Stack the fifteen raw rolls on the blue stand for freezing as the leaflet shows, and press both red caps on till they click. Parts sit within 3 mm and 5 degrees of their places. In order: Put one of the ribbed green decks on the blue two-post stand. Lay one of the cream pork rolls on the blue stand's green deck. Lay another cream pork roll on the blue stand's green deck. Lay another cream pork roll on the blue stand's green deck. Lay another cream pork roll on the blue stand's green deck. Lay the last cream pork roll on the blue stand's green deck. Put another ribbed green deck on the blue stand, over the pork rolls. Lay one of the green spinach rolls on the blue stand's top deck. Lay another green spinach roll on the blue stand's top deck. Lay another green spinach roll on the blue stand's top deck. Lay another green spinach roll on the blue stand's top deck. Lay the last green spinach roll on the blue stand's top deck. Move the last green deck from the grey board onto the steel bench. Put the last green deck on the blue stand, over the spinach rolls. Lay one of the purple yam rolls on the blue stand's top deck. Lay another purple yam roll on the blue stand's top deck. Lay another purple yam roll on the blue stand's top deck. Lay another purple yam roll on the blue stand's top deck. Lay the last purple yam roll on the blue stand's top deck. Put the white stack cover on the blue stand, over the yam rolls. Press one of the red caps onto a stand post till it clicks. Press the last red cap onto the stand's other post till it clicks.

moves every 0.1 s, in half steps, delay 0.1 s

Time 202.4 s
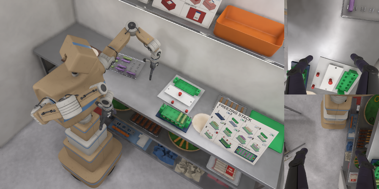C551 R472795431500600500553500585126t500426646i500574647e433709392 L546812559501600499520501598104t500561646i500440646e498724582

L427500610503454502500e422494538
L429500611502454501500e427492527
L429500611502454501500
L430498610502456501500e436500519
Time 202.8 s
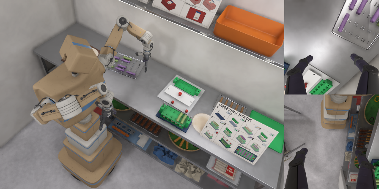C551 R472795430500600500553500585126t500426646i500574647e433709392 L531813583501600499486501599104t500561646i500440646e480723591

L430498610502454501500e442506517
L433500609502454501500
L432500611502454501500
L432500606502456501500
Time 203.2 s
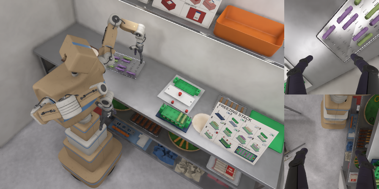C551 R472795430500600500553500585126t500426646i500574647e433709392 L517814606500600499454501589104t500561646i500440646e467723595

L431506608502456501500
L433514604502456501500
L441540595503454499500
L452566579503454499500
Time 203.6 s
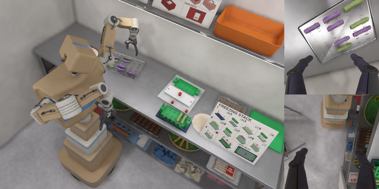C551 R472795430500600500553500585126t500426646i500574647e433709392 L503816629500600498427501569104t500561646i500440646e462726597

L468582551502460501500
L481586528503466502500
L491568511504474500500
L495544504503482499500
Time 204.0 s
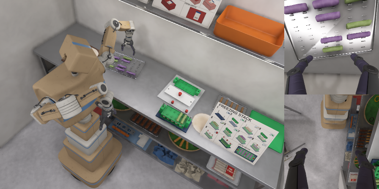C551 R472795430500600500553500585126t500426646i500574647e433709392 L495833642500600499410501544104t500561646i500440646e464739601

L497524501
L498512499
L498504499
L498502499
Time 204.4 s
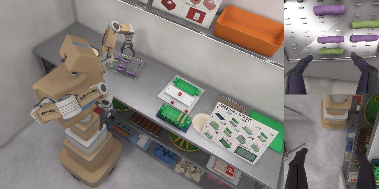C551 R472795430500600500553500585126t500426646i500574647e433709392 L495840643500600500407500537104t500561646i500440646e464744603

hold
hold
hold
L499510497t500498500i500504501
